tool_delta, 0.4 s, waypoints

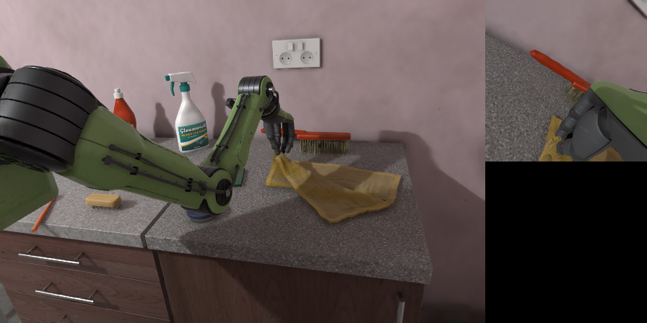R 63 416 938, 4 100 -2, 55 0 84, 0, tips 13 37 125, 21 50 125, 4 50 127, -13 47 122. Camera 1361, -4 43 90, 100 9 0

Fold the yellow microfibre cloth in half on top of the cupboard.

R505518544500501500500t506533484i498482491m501488493r500501500
